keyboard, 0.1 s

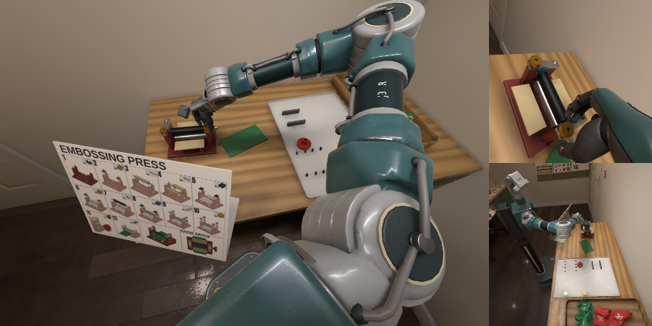R -137 465 448, 1 100 0, -67 1 74, 36, tips 15 21 125, 24 72 126, 6 72 126, -10 41 66, -21 39 59. Base. Head -36 58. Camera 1385, 0 85 53, 100 0 0

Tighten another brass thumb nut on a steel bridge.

> q1
